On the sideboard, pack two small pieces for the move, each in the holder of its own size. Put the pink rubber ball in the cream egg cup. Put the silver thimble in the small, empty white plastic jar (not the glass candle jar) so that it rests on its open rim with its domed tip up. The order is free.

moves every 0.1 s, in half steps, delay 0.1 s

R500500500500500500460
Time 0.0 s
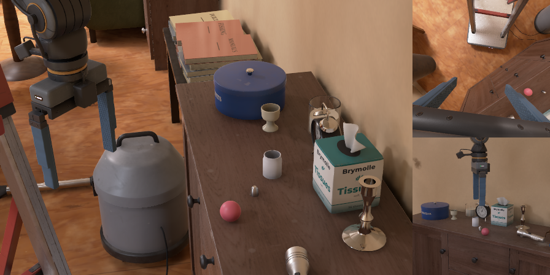C530 R441656500500600501561500579128e368541563

R509504506500502500460
R524512517500504500460
R545524531500508500500
R564534544500510500500
R576540551500512500460
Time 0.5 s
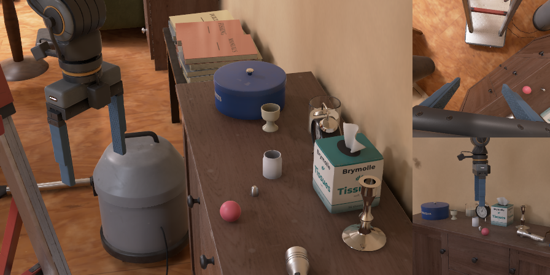C530 R448659505499600500564500577101e371542563

R581542555500512498478
R581542555500512498500
R579544555502512498500
R579546555502510498500
R579548555502510498500
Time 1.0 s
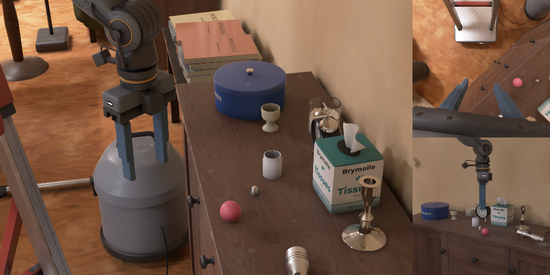C530 R468671519499600500572501569068e385545560

R581548555500512498500
R579550553500512498500
R579550553502512498500
R576552551502512498500
R576556550502512498500
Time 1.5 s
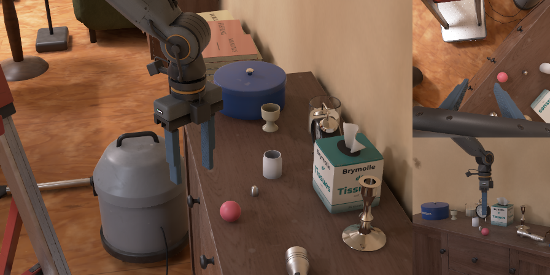C530 R489684533499600500579501561068e403553560

R574560550500510498500
R564560544500510498500
R552558536502510498500
R536550523502510498500
R519540514
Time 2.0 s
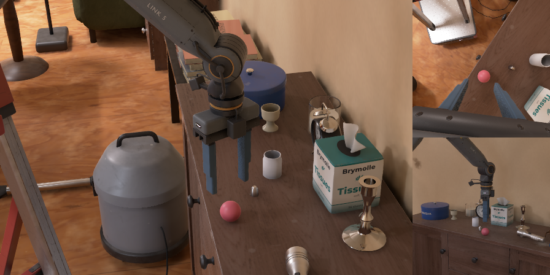C530 R505699544499600500585501553068e421564561

R508524507500504498500
hold
hold
hold
R500502500
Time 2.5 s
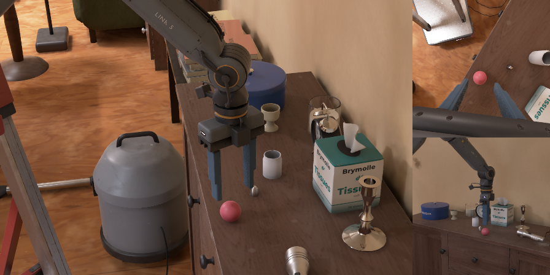C530 R507703546500600500586500551068e425567562

R496518499
R492538500
R492552500
R494554501500498500500
R496548501
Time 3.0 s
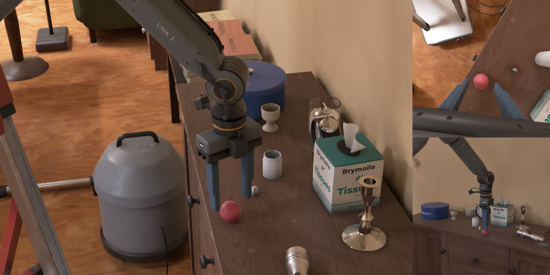C530 R506711546500600500586500551068e427570561

R498532500
R500516500
hold
hold
hold
R500500500502500500467
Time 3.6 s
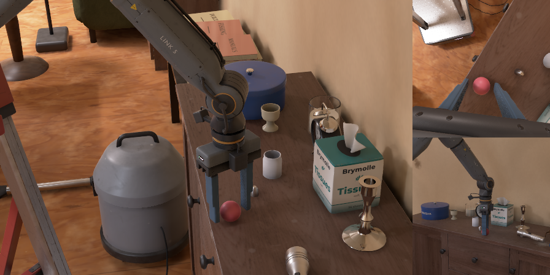C530 R505717546500600500585500552068e430573561

hold
hold
R500498500
hold
hold
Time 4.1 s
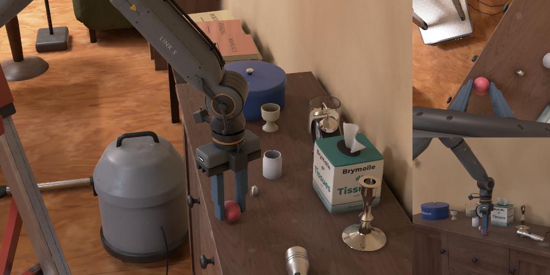C530 R505717546500600501585500552041e430573560

hold
R500500500500500500493
R500500500500500500504
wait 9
R505486515
R511472532498502500500
R519460559
R525460581500502500500
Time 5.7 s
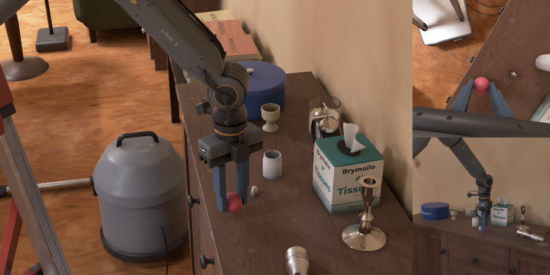C530 R507714550500600500586500551041e429572562

R530460596500502500500
R533462597
R533464599502502500500
R533466599502504500500
R533470601
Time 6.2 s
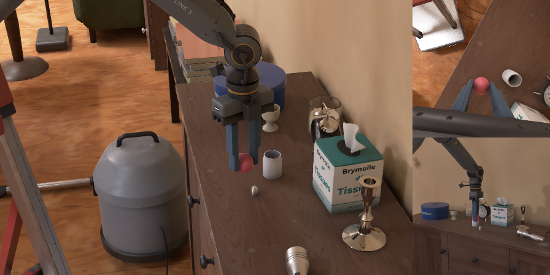C530 R515704575500600500587500550041e429570574

R534470603
R533472601502502500500
R533474601
R533476601500502500500
R534476603500502500500
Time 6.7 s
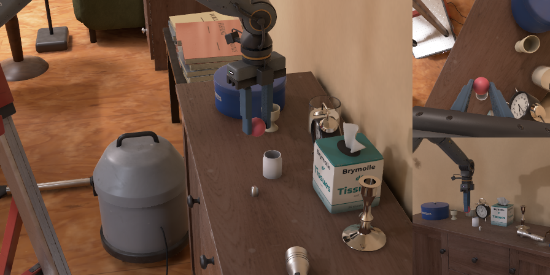C530 R524696601500600500588500548041e432574586

R534480603502504500500
R534482603
R534486603502502498500
R533490601500502498500
R532500593500504500500
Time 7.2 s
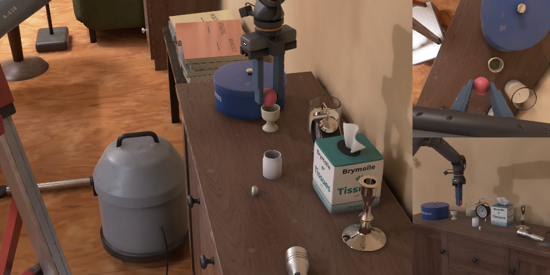C530 R532692629500600499589500546041e437583599

R527510578
R517520554
R510522531502502498500
R504516511
hold
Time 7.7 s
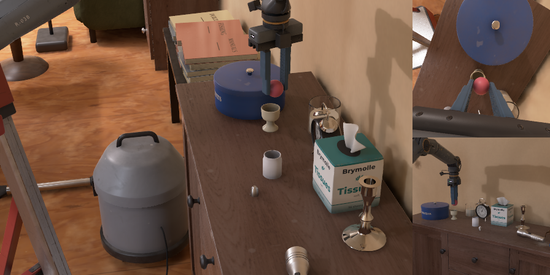C530 R537695643500600499590501544041e442595608

hold
R492514493
R483530489500498500500
R484540491
R489538496
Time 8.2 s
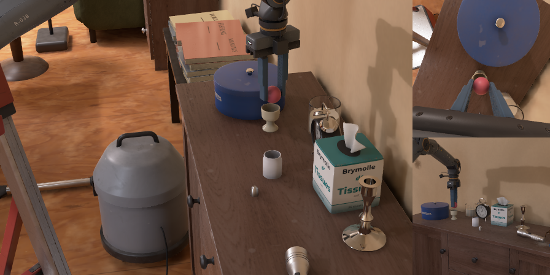C530 R535700642500600500590500544041e441595608

R495532497
R498522498
R500512498
hold
hold
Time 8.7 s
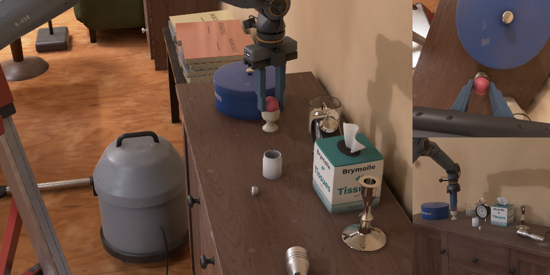C530 R534706642500600500590500544041e442596608

hold
R500498500500500500527
hold
hold
R500500500
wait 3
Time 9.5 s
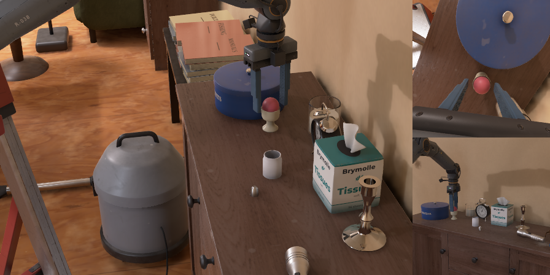C530 R534706642500600500590500544068e442595608

hold
R499478496
R498456490496500499500
R496434470486502493500
R493428448475502487500
R491436428468504484500
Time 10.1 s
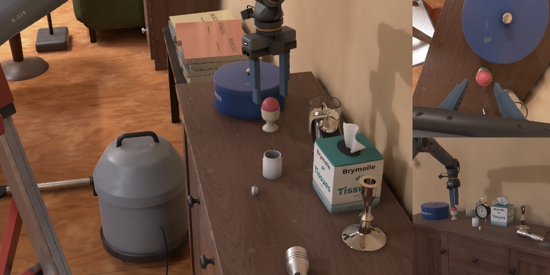C530 R534696638504600493590500543068e439591607

R491458420466504485500
R490480414464504485500
R490494412464504485500
R490510414464504485500
R491522416464504485500
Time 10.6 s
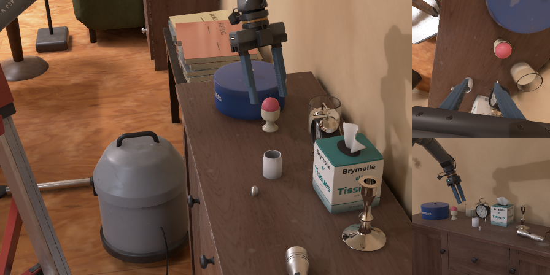C530 R531689617516592464591500541068e431579606

R491538420462504485500
R493552426464502485500
R494566442468502486500
R493568458473502489500
R495558478482502493500
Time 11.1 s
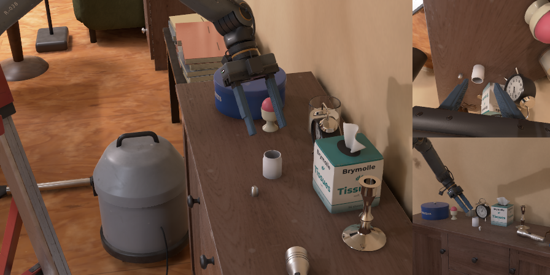C530 R529701598525575439592500538068e433582608

R498540490489502496500
R500520498495500497500
R500510500
hold
hold
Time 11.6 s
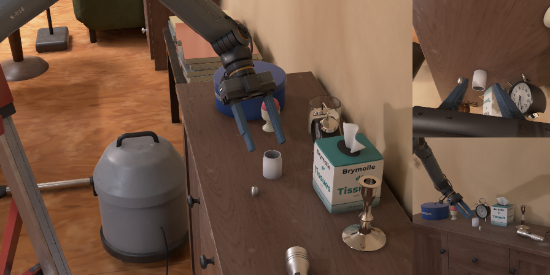C530 R529708596527570434593500538068e436589611

R501510485
R504524471
R508536460
R510536459
R510530467
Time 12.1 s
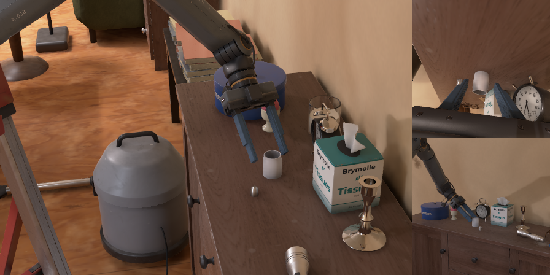C530 R530713590527570434593500538068e439591609

R508520478
R504512491498500500500
R502504498
hold
hold
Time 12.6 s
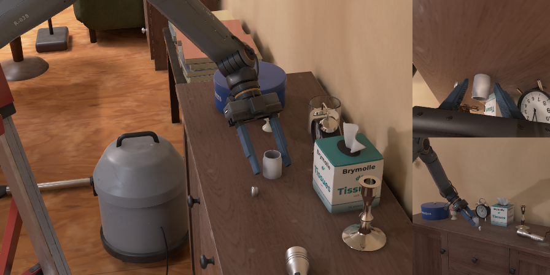C530 R532717586527569433593500537068e441594608

hold
R500500500500500500470
hold
hold
hold
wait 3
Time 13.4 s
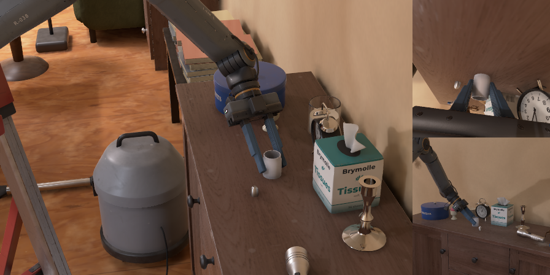C530 R532717586527569433593500537042e441594608

hold
R500498500500500500495
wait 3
R497490505504500501500
R492480512511500504500
R489476517520500508500
R488484521529502512500
R486488521536502515500
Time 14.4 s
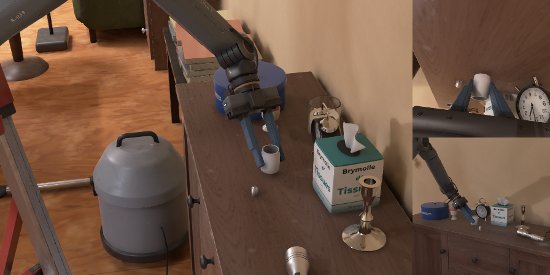C530 R530714589525575438593500538041e439589606

R486488523536500515500
R487490525536500515500
R487492525536500515500
R487494525538500515500
R487494525538500515500
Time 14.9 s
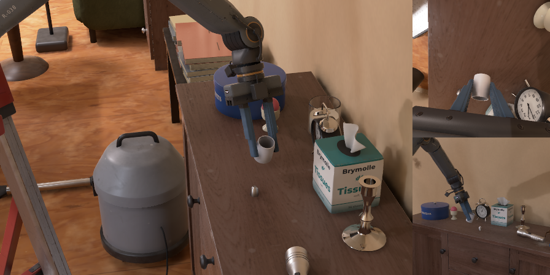C530 R527711595514592464593500537041e436581598

R487496525536500515500
R485496526536500515500
R485498526538500515500
R487498525538500515500
R487500525536500515500
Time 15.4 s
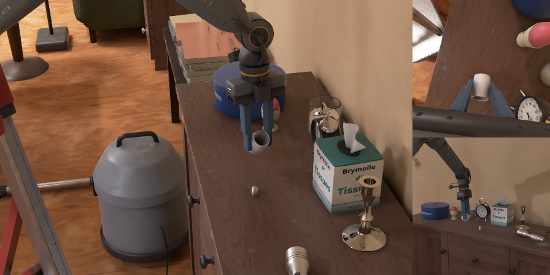C530 R523710602502600496593500537041e436579590

R485500526536500517500
R485500526538500517500
R487502525538500515500
R485506526536500515500
R485504526536500515500
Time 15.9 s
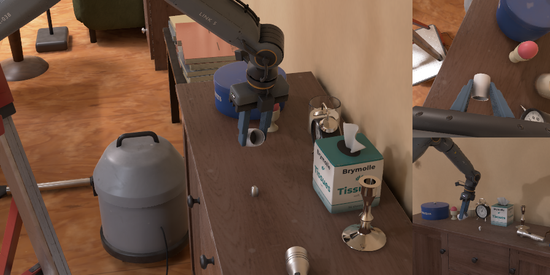C530 R520710609489595528593500537041e440583582

R485506526536500515500
R487508525538500515500
R486514523536500515500
R488516521533500513500
R490520520527500511500
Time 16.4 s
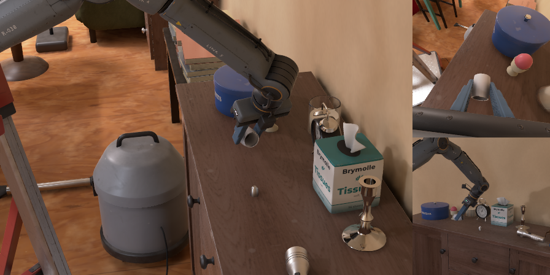C530 R517712615477579556593500537041e447594575

R491524516518500507500
R494526511509500504500
R497520505504500501500
R500512500
hold
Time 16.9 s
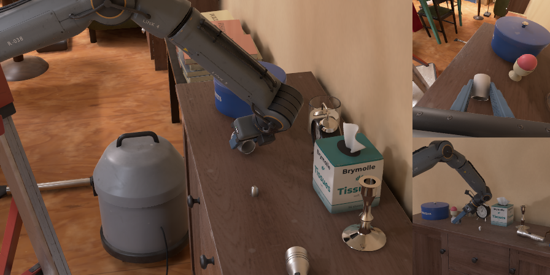C530 R515718619473569567593500537041e451603573

R500502500
hold
R500502500498500500516
hold
hold
hold
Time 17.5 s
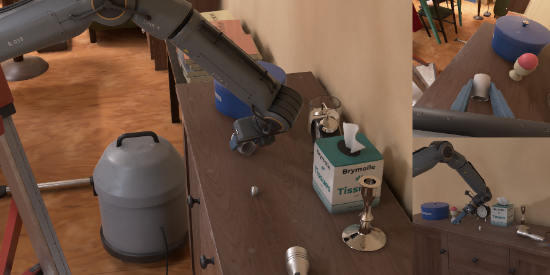C530 R515718619473569567593500537041e451603573

hold
hold
hold
hold
hold
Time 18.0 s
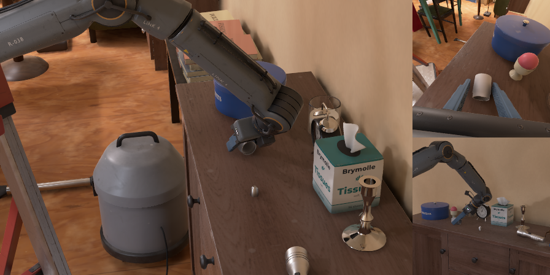C530 R515718619473569567593500537057e451603573

hold
R500476498500500498500
R499452496497500496500
R499428486486500493500
R499422478473500489500
R500426469467500487500
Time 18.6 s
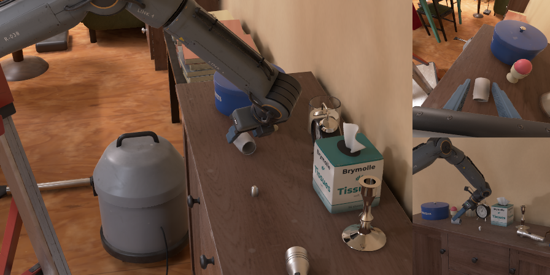C530 R515710618475573564593499537057e448595574

R500446463463500487500
R502462459462500485500
R502472461462500485500
R502480459462500485500
R503484456462500485500
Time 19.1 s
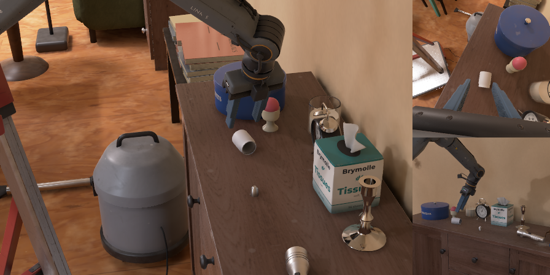C530 R515696608486591538593499537057e435576578

R501490457462502485500
R503494456462502485500
R503498456460500486500
R503502454460500486500
R503506454460500486500
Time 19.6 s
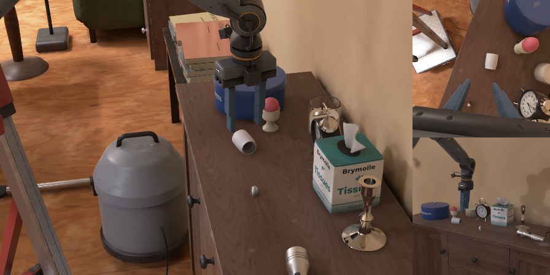C530 R516694597499600505593499536057e427568583

R503508454462500483500
R503512454462500485500
R502514453462502485500
R505518454460502486500
R505520454460500486500
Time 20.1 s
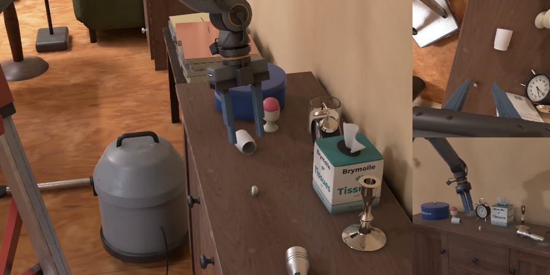C530 R516696585511595472593500536057e424567589

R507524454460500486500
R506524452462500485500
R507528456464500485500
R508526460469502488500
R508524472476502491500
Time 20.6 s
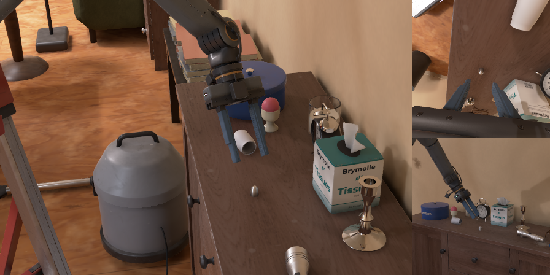C530 R518702573523579443593500536057e429572595

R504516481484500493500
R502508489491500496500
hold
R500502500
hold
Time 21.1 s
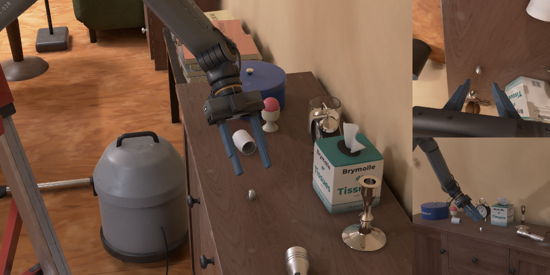C530 R519706568526570433594499535057e433577597

hold
R492502481500500500476
R482504463
R475508448500498502500
R472512443
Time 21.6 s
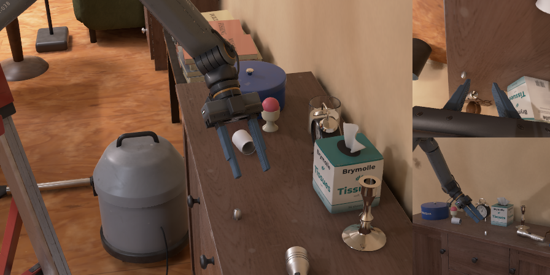C530 R518706565526569433594499535057e432577595

R477512450
R485508466
R490506484
hold
hold
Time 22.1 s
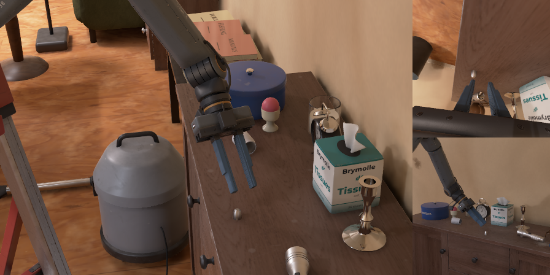C530 R513709554526570433593500536033e432574590

hold
R494504481
R486512464
R485520456
R488526464500500498500
R492526473
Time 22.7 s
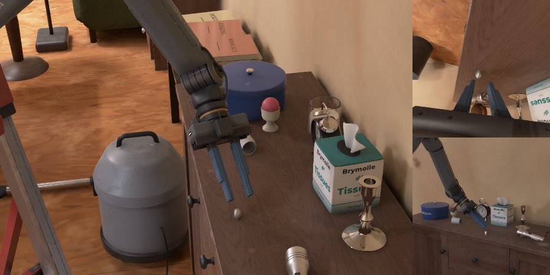C530 R510711548526570433593500536033e432575587

R498520488
R499510496
R500504498
hold
hold
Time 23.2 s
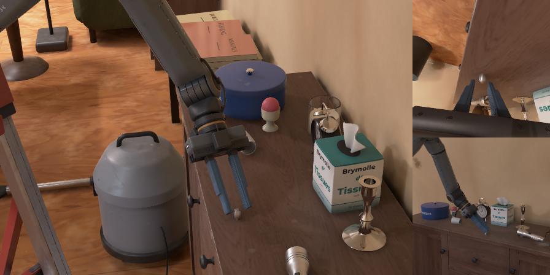C530 R509716545526569433593499536033e434577585

R500500500500500500479
hold
hold
hold
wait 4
R502490508505500503496
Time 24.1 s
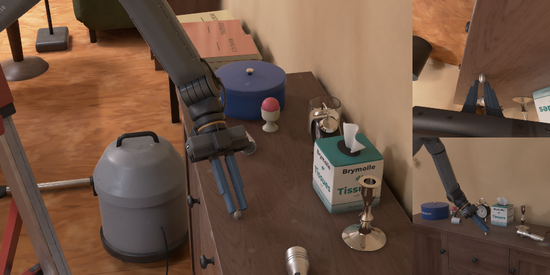C530 R510716545526569433593499536015e434577585

R506480517512500508500
R511474532523500512500
R516476546532500514500
R518478556537500513500
R519484559538500515500
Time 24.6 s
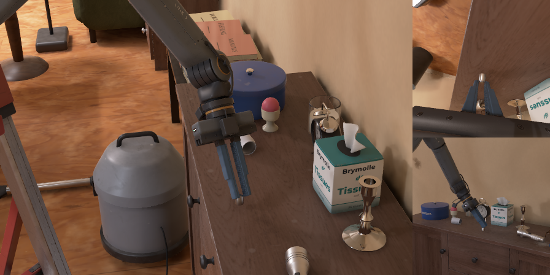C530 R511711551521580443593501536015e430572584

R519488563538500515500
R522490565538500515500
R520492565540500514500
R518496568540500514500
R519498570538500515500
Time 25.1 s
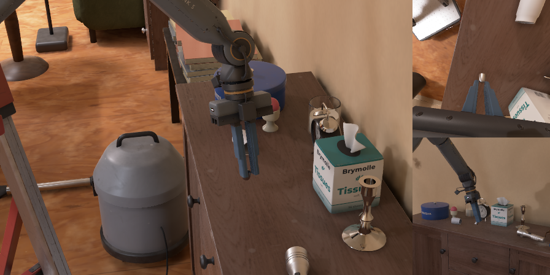C530 R517708569509597476593500536015e429571581

R516500568538500517500
R516506568540498516500
R514508569540498514500
R514514569538500515500
R510518565538500517500
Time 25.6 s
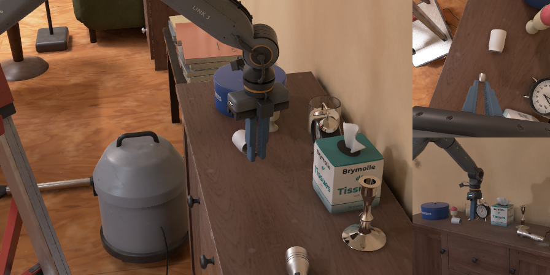C530 R522708587496599510593500537015e436578578

R506526558536500515500
R504528548533500511500
R499528535524500509500
R496524521516500507500
R498514511
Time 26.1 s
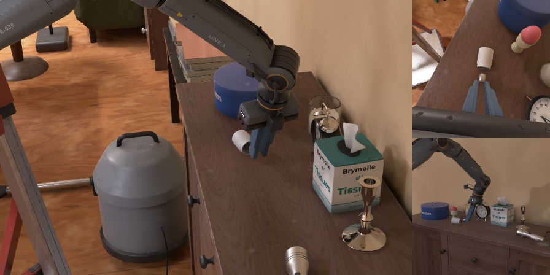C530 R523714600485592535593500538015e445590575

R498506502504500501500
hold
hold
R493504516500504500500
R486508530500508500500
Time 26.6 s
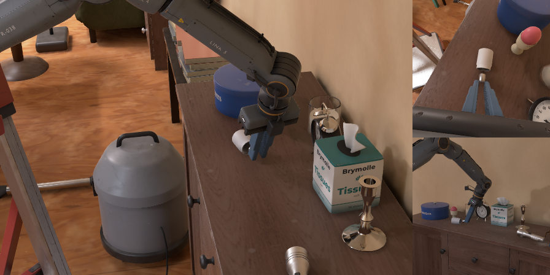C530 R523716601485591538593500537015e446592574

R483508534
R487508527
R493510514498502498500
R498510502496502499500
R503508493496500499500
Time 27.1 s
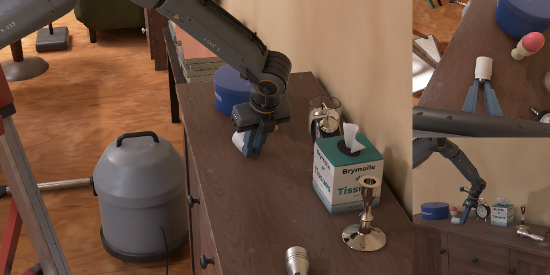C530 R520718607487592537594500533015e444590578

R502510491496500499500
R501506494
hold
hold
R500498502498498500500
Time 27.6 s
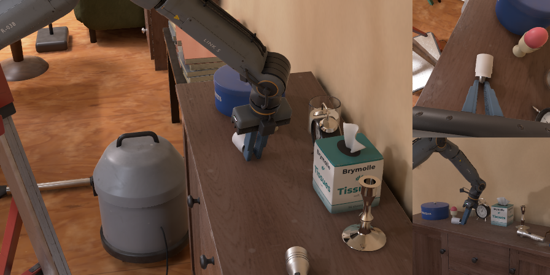C530 R520720606487593535594500533015e445590578

R499496504
R498496509500498500500
R496498511
R496500511
R495502507
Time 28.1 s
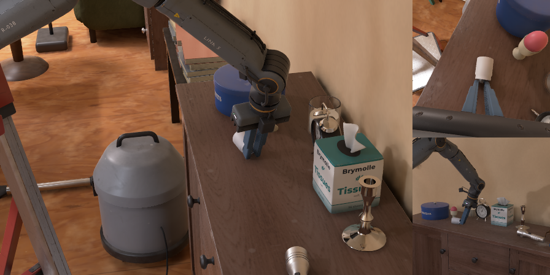C530 R520719608487593535594500534015e444590579

hold
R498500502
hold
hold
hold
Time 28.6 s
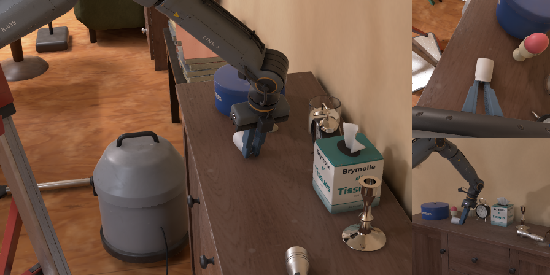C530 R519719608487593535594500534015e444589580

R500500500500500500540
R500500500500500500540
R500500500500500500540
R500500500500500500540
R500500500500500500540
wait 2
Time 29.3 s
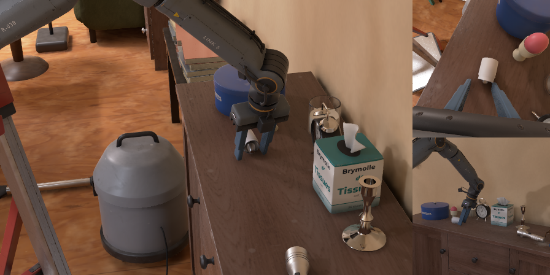C530 R519719608487593535594500534055e444590580

hold
hold
hold
hold
hold
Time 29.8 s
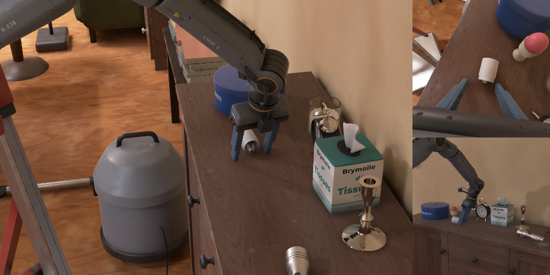C530 R519719608487593535594500534073e444590580

hold
R501498506506502501500
R500496512515504505500
R501494516526506509500
R500494520533508510500
